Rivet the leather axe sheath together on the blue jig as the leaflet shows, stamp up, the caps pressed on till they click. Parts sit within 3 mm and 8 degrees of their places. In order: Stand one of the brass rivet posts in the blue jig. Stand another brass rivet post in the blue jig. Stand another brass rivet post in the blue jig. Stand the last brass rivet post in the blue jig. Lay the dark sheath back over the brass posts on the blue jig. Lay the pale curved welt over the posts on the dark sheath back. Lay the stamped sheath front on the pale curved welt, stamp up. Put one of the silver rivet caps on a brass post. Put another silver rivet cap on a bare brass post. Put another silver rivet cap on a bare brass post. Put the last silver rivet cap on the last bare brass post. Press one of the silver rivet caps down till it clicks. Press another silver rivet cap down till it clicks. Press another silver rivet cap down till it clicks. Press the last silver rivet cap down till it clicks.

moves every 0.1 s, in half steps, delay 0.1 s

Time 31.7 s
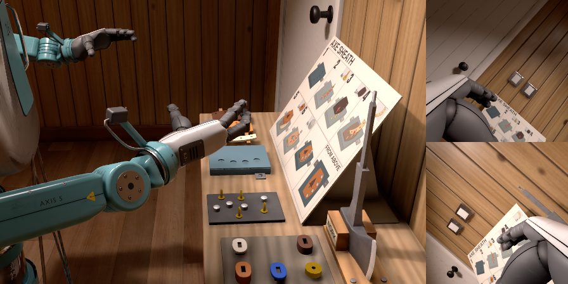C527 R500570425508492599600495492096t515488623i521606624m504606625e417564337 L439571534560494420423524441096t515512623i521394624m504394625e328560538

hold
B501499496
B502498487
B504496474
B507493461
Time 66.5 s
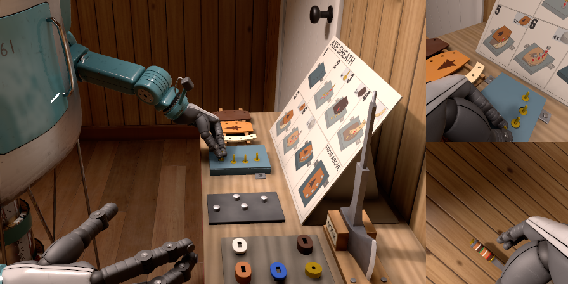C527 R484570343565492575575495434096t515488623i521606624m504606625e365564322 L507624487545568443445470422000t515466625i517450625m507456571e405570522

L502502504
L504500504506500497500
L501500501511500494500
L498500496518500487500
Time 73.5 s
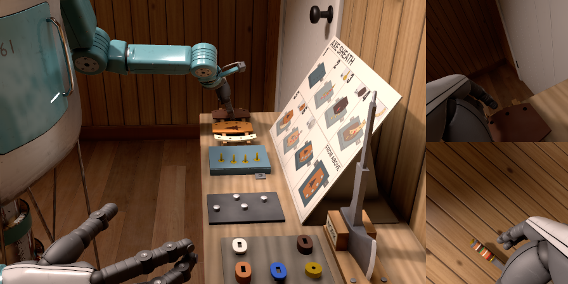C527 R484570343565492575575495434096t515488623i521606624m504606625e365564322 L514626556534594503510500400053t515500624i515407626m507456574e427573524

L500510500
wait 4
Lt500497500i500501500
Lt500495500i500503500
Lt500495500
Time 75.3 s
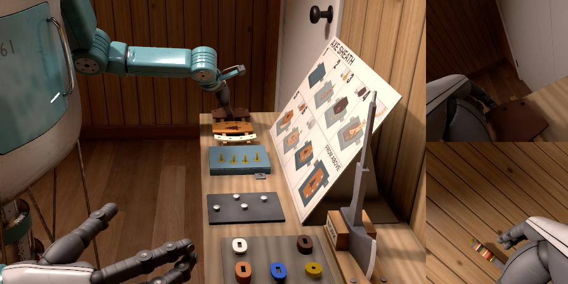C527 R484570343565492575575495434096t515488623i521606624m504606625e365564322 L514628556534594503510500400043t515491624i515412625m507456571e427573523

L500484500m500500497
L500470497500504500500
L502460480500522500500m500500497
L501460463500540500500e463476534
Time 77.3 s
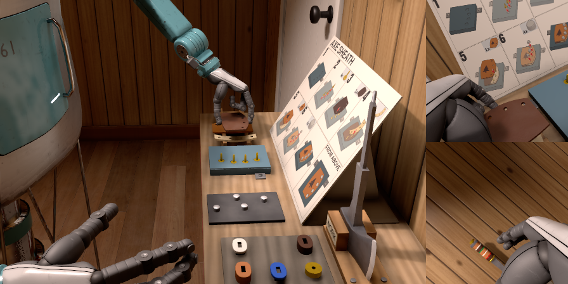C527 R484570343565491575575495434096t515488623i521606624m504606625e365564322 L516619523502594466400500493043t515492625i516412625m507455563e440525555

L501500493500512500500
L503498494501510499500
L500500494500510500500
L501498496500512500500
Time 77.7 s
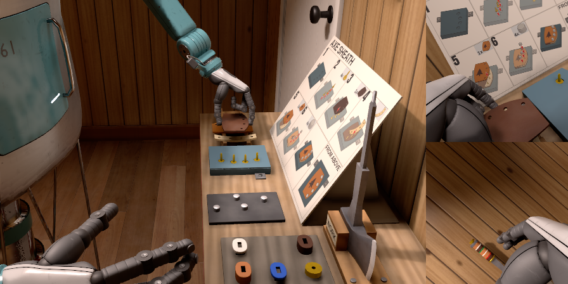C527 R484570343565491575575495434096t515488623i521606624m504606625e365564322 L516619521500594465400501502043t515492625i516412625m507455563e447521554

Re500500500 L501498496500512500500
L498502493499512501500
L502500489500516500500
L499508483500524503500
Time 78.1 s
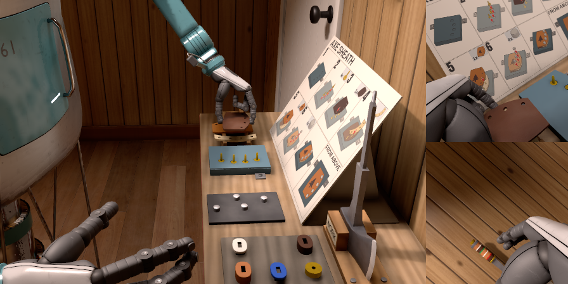C527 R484570343565491575575495434096t515488623i521606624m504606625e365563322 L516618520497594465400501510043t515492625i516412625m507455563e449519553

L503500479500532500500
L502500477500538500500
L502500472500546500500e525516488
L504500466501556501500
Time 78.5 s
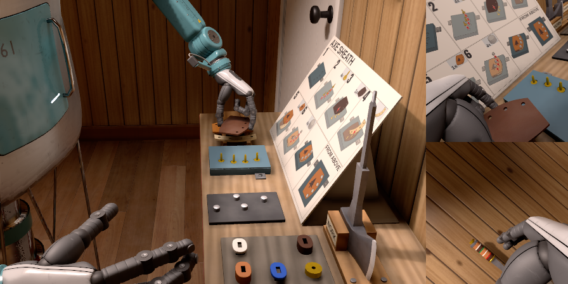C527 R484570343565491575575495434096t515488623i521606624m504606625e365564322 L516619515487594468408501538043t515492625i516412625m507455563e453523551

L507500460500562500500
L505502459500562500500
L505498456500560500500
L504498455500560500500
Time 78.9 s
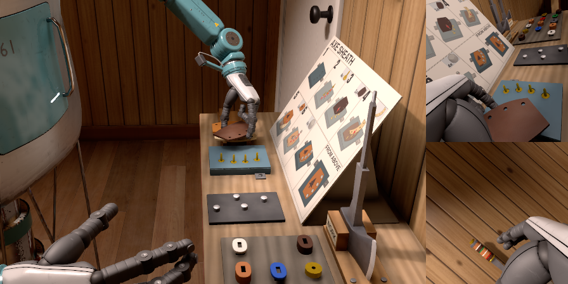C527 R484570343565492575575495434096t515488623i521606624m504606625e365564322 L517619508476594475429501571043t515492625i516412625m507455563e459528547

L504500452500562500500
L506500449500562500500
L506500443500560500500
L505500442500556500500
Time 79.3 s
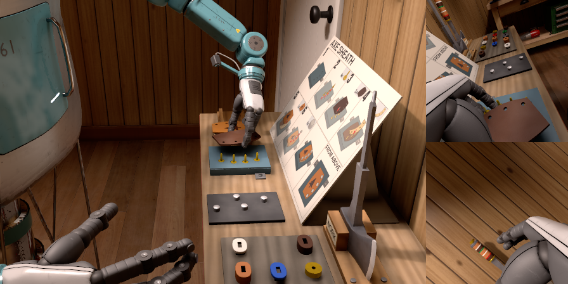C527 R484570343565492575575495434096t515488623i521606624m504606625e365564322 L517619496467594490473501596043t515492625i516412625m507455563e472536536

L502504450500544500500
L501510463500528500500
L501510482500512500500
L501504493500504500500
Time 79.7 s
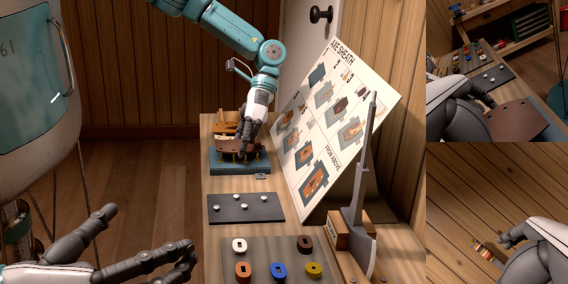C527 R484570343565492575575496434096t515488623i521606624m504606625e365564322 L518620489466594498495501600043t515492625i516412625m507455563e478539528

hold
hold
L500502503501498501500
L500506506
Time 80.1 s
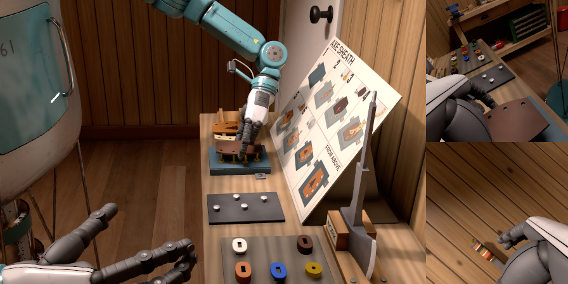C527 R484570343565492575575495434096t515488623i521606624m504606625e365564322 L518620489466594498496501600043t515492625i516412625m507455563e479539527

L500512506
L500516503
L500518500
L500516500
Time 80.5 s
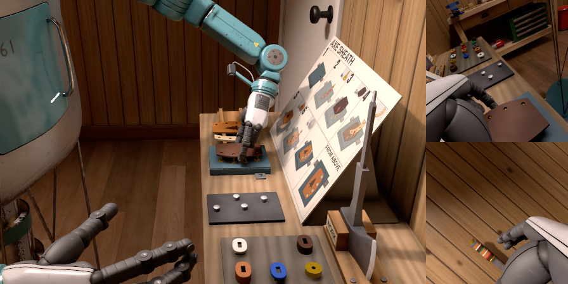C527 R484570343565492575575495434096t515488623i521606624m504606625e365564322 L518623490465594498495500600043t515492625i516412625m507455563e479541525

L500510500
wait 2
Lt500493500i500506500
L499500501t500498500i500502500
Lt500501500i500499500
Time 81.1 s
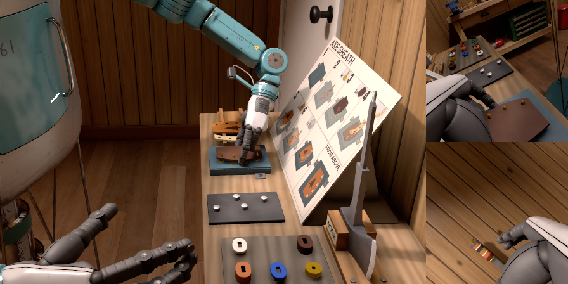C527 R484570343565492575575495434096t515488623i521606624m504606625e365564322 L518625489465594499495500600043t516492625i516412625m507455563e479542525

L500498500t500502500i500499500
L500492500t500502500i500498500
L500484500t500502500i500498500
L500472500t500504500i500496500
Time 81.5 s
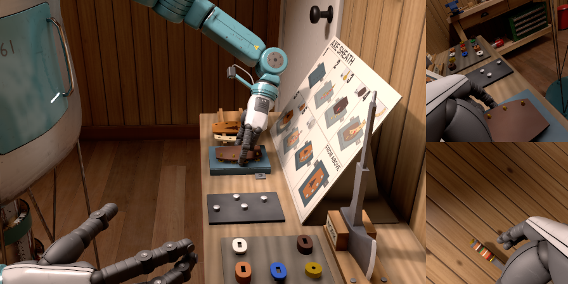C527 R484570343565492575575495434096t515488623i521606624m504606625e365564322 L518624490465594498495500600046t516494625i515410625m507455563e479541525

L500462500t500505500i500498500m500501504
L500466500m500502507
L501476499m500502508
L500488497i500499500m500500506
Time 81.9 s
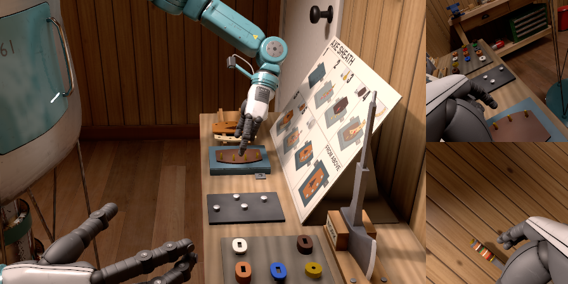C527 R484570343565491575575495434096t515488623i521606624m504606625e365564322 L518617490465594499495500600052t516498625i515407625m507457568e478537530

L500496500m500500504
hold
hold
L500500503501492501500t500498500i500503500m500500501
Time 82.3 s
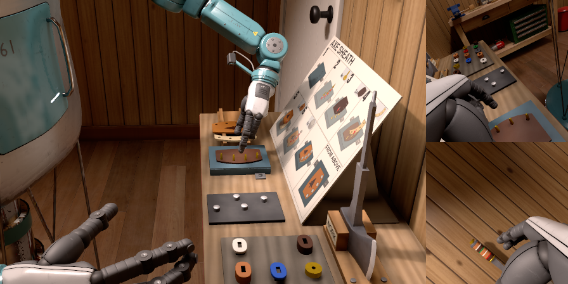C527 R484570343565492575575495434096t515488623i521606624m504606625e365564322 L518616490465594498495500600052t516499625i515407625m507457573e478537530

L499500507500482503500t500493500i500509500
L498500511500468503500t500489500i500512500
L496502516499456504500t500489500i500512500
L495502517497446506500t500490500i500512500
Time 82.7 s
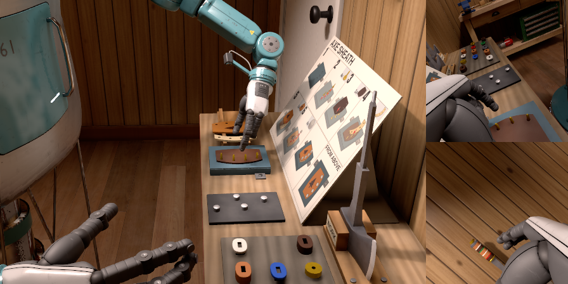C527 R484570343565492575575495434096t515488623i521606624m504606625e365564322 L518616491464593494482499598042t516493625i515415625m507457574e475536533

L494502519497442506500t500491500i500505500
L495500520496442504500t500492500i500505500
L495500520496442504500t500501500i500503500
L492502520496440504500t500497499i501509499m500500498
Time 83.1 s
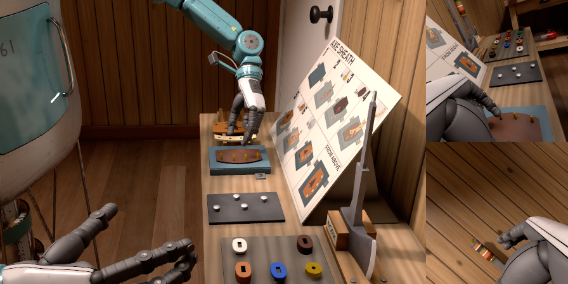C527 R484570343565492575575495434096t515488623i521606624m504606625e365564322 L517616494467591476440500580024t516481625i515425625m507457574e464531544

L491502519494440503500t499500500i500501500m499500500
L492502520494442503500t500495499i500503499
L494502519494444503500t499498500i499498500
L494502516494446500500t500499500
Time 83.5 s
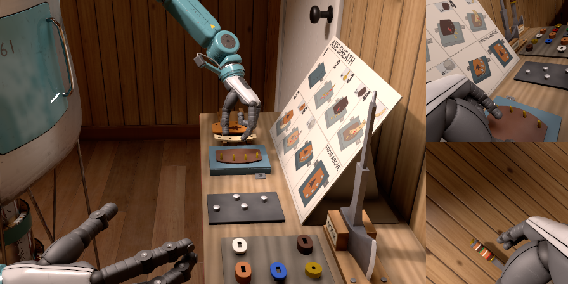C527 R484570343565492575575495434096t515488623i521606624m504606625e365564322 L515616498478589461412500548021t515479624i516430625m506457574e456526549

L493500513494450500500
L493500513496460502500
L496502510497470500500
L497502506497478500500
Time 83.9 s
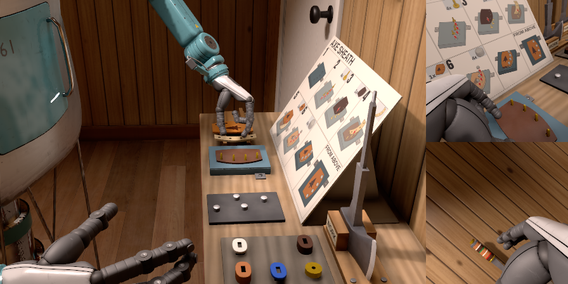C527 R484570343565492575575495434096t515488623i521606624m504606625e365564322 L515616500491588453402500519021t515479624i515428625m506457574e452524552

L497502503497482500500
L499500504497482500500
L497502506497480500500
L496502507497474500500e453532503
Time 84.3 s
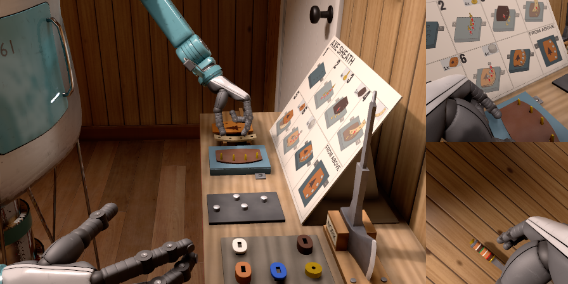C527 R484570343565492575575495434096t515488623i521606624m504606625e365564322 L514616501498587451400500504021t515479624i515428625m506457574e446526553

L493502510496464499500
L492502514496454499500
L492500517496448499500
L492500517494444497500
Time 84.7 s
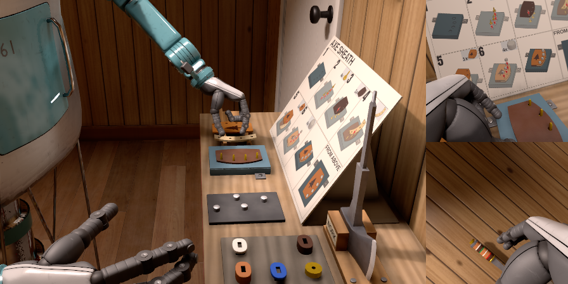C527 R484570343565492575575495434096t515488623i521606624m504606625e365564322 L514617503511586449402500479021t515479624i515428625m506457574e433535553

L491500516496440496500
L491500513496440496500e418592433
L492500512494442495500e435586423
L492502512495442493500e446582414
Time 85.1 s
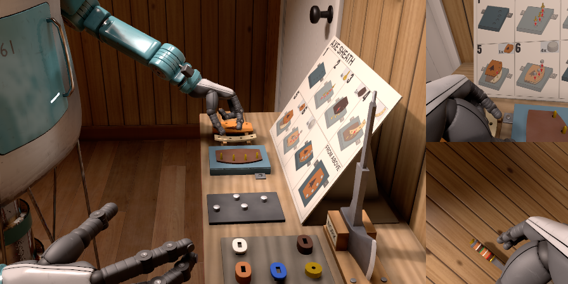C527 R484570343565492575575495434096t515488623i521606624m504606625e365564322 L512617507533583456420500440021t515479624i515428625m506457574e414553543

L491504510497442494500e459578405
L493502510497442494500e473572399
L493502510497440494500e486564397
L492502509498442493500e499556398
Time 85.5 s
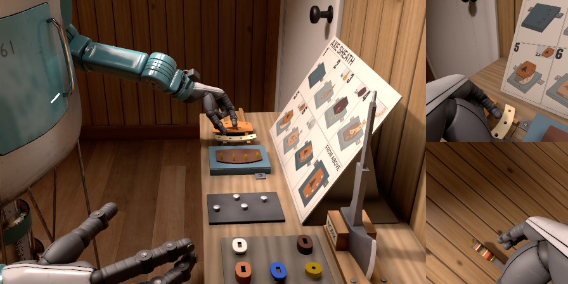C527 R484570343565492575575495434096t515488623i521606624m504606625e365564322 L511617510552580471452500412021t515479624i515428625m506457574e405569524

L493502507500444494500e511544412
L496502507500450494500e521534433
L497502506501462496500e523520464
L497502503500474497500e521508489
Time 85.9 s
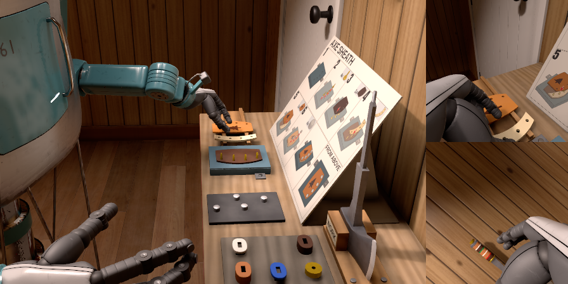C527 R484570343565492575575495434096t515488623i521606624m504606625e365564322 L511617513563577494491500400021t515479624i515428625m506457574e406579506

hold
L501502501500496500500
L500502500
L500500500
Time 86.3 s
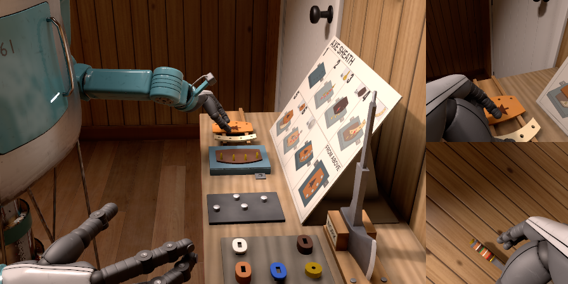C527 R484570343565492575575495434096t515488623i521606624m504606625e365563322 L510617514564577502503500400021t515479624i515428625m506457574e409580504

L500500500
L507508501
L516518501
L523532499
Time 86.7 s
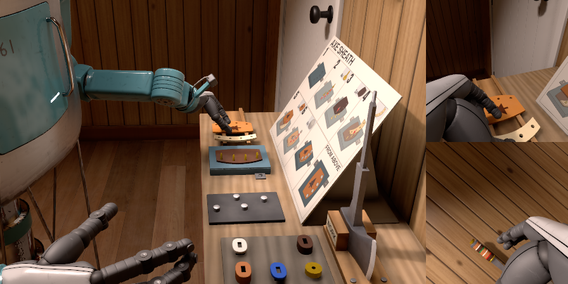C527 R484570343565492575575495434096t515488623i521606624m504606625e365564322 L511618514564577502503500400021t515479624i515428625m506457574e410580504

L524540500
L517538499e521506498
L507530501
L501516501
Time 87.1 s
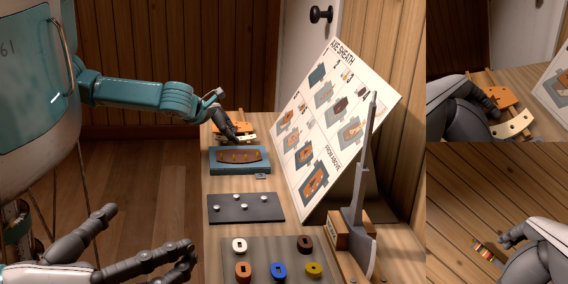C527 R484570343565492575575495434096t515488623i521606624m504606625e365564322 L515626514564577502503501400021t515479624i515428625m506457574e414582502

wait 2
Lt500497500i500502500
Lt500495500i500504500
hold
Lt500496500i500504500
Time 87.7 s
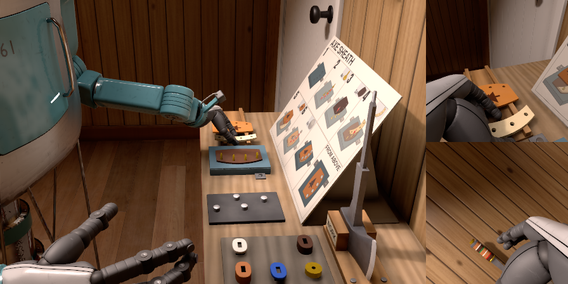C527 R484570343565492575575495434096t515488623i521606624m504606625e365564322 L515627514564577502503500400018t515476624i515430625m506457574e415582502

Lt500496500i500504500
Lt500496500i500504500
Lt500496500i500504500
Lt500496500i500504500
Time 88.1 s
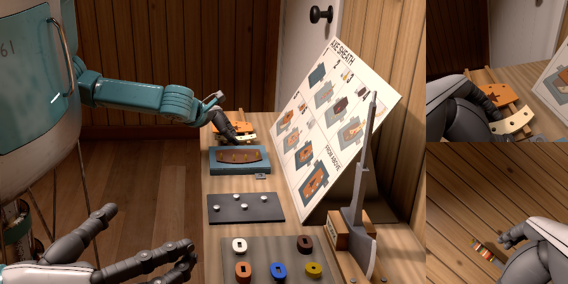C527 R484570343565492575575495434096t515488623i521606624m504606625e365564322 L515627514564577502503500400011t515472624i516434625m506457574e415582502

Lt500499500i500501500
Lt500495498i500505498m500500499
Lt500492497i501509497m501500497
hold
Lt501492498m500500497
Lm500500497
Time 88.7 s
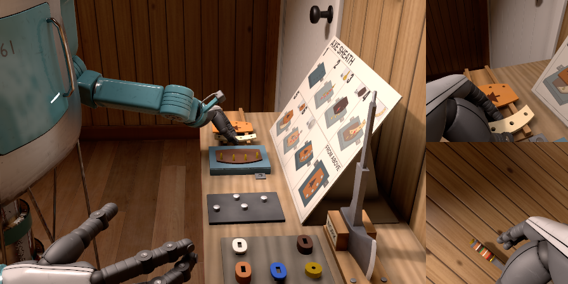C527 R484570343565492575575495434096t515488623i521606624m504606625e365564322 L515627514564577502503500400008t515470624i515436625m507457572e415582502

L500498500m500500497
L500490500m500500497
L500478497
L501462484500498500500m500500497
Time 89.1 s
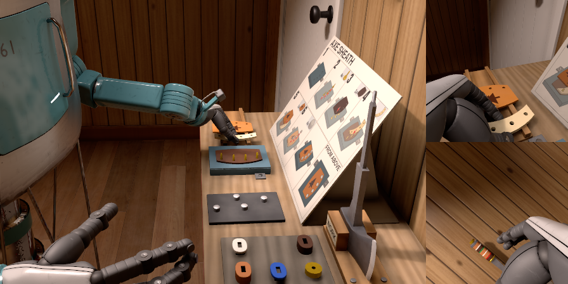C527 R484570343565492575575495434096t515488623i521606624m504606625e365564322 L515626514564577502503500400008t515470624i515436625m507457568e414582502

L500454467e505502491
L502466445500500500500m500500497e514502497
L503484429e522506491
L502498421e528508488
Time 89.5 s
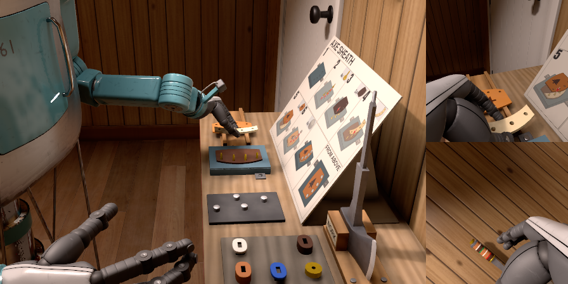C527 R484570343565492575575495434096t515488623i521606624m504606625e365564322 L516618503564577502503500400008t515470624i515436625m507457564e417582501

L504500419m500499499e530508482
L503502423e533506484
L501504431e530504482
L501506452e523504486
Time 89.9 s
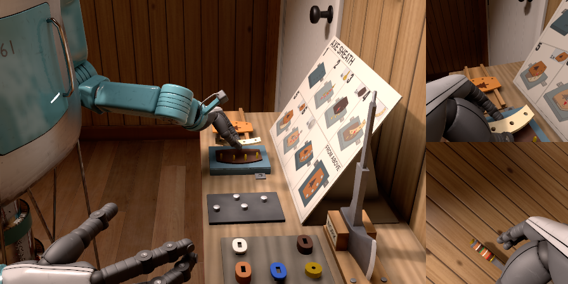C527 R484570343565491575575495434096t515488623i521606624m504606625e365564322 L516618489564576503503501400009t515470624i515436625m507456563e422584498

L500510470e515502492
L501508487
hold
hold
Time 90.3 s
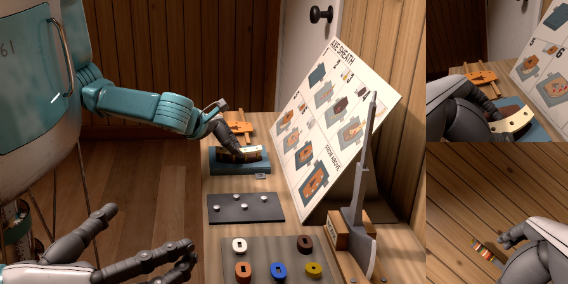C527 R484570343565492575575495434096t515488623i521606624m504606625e365564322 L516620483564577502503501400009t515470624i515436625m507456563e425584496

hold
hold
hold
L500500503
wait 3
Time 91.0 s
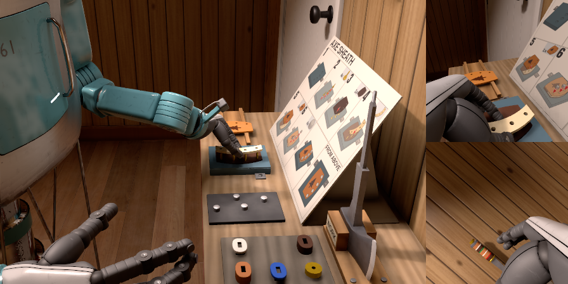C527 R484570343565492575575495434096t515488623i521606624m504606625e365564322 L516620484564577502503500400009t515470624i515436625m507456563e425584496

L500506500501500499500
L501510499
L501512499
L500514500
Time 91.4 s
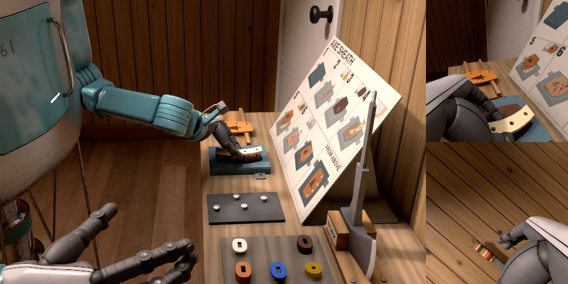C527 R484570343565492575575495434096t515488623i521606624m504606625e365564322 L516621483565576503503501400009t515470624i515436625m507456563e425584496

L500514500
L500514500
hold
hold
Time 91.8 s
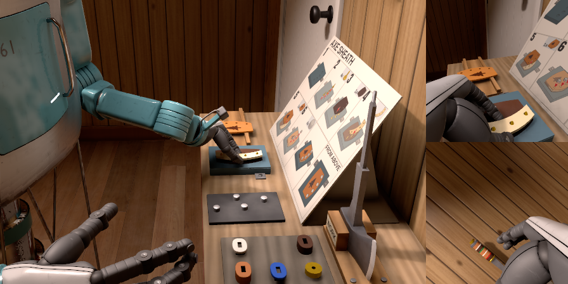C527 R484570343565492575575495434096t515488623i521606624m504606625e365564322 L516624483565576503503501400009t515470624i516436625m507456563e425584495

hold
Lt500496499i500504499
L500500500t500499500i499500500
Lt500501500i500499500
L500498500t500502500i500498500
L500488500t500502500i500497500
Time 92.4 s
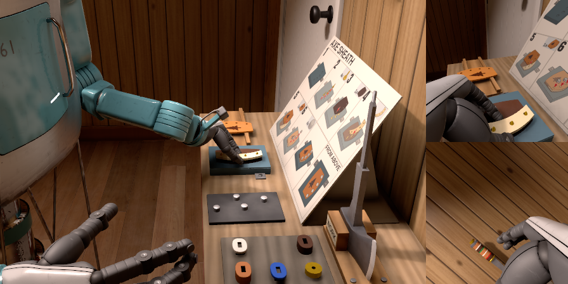C527 R484570343565492575575495434096t515488623i521606624m504606625e365564322 L516624483565576503503501400010t515471624i515436625m507456563e425584495

L499478504t500503500i500497500
L497464521500500503500t500509500i500491500m500501504
L495456544499500507500t500514500i500486500m500501507e497492535
L493470570499500513500t500518500i500482500m500501507e496486551
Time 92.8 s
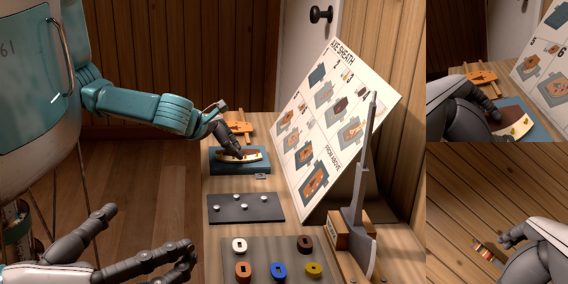C527 R484570343565491575575495434096t515488623i521606624m504606625e365564322 L516619485564577503503501400017t515475624i515431625m507456564e424584497

L491490590499500518500t500519500i500481500m500500506e495482558
L488500598499500521500t500514500m500499504e494480560
L488500598500500524500i500493500e498478558
L488502598498498526500m500500502e501476555
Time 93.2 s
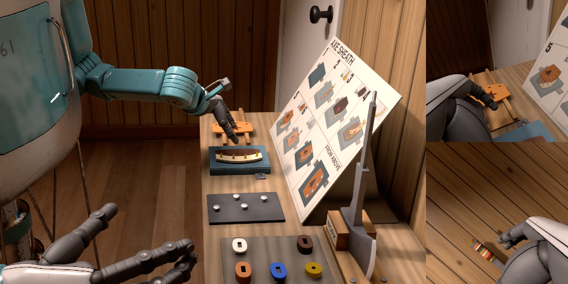C527 R484570343565492575575495434096t515488623i521606624m504606625e365564322 L513616505552585502503500400050t515497624i515408625m507456573e423579512

L488502598500498524500e502474551
L490502591499500521500e501476547
L491502581499500516500e497478541
L493500561499500510500
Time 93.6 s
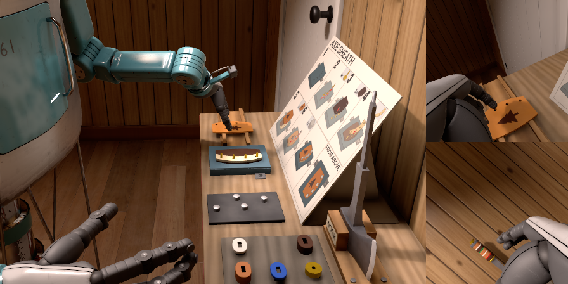C527 R484570343565492575575495434096t515488623i521606624m504606625e365564322 L510617525538593501503500400053t515499624i515406625m507457574e423574522

L495500538500500506500
L498500517
hold
L500500500
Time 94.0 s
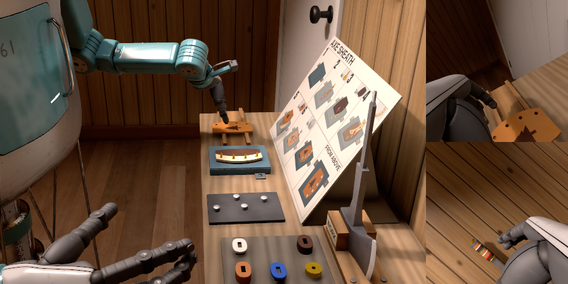C527 R484570343565492575575495434096t515488623i521606624m504606625e365564322 L509617532534594501503500400053t515499624i515406625m507457574e423573524

hold
L500502500
L507508501
L516518501
L521532501
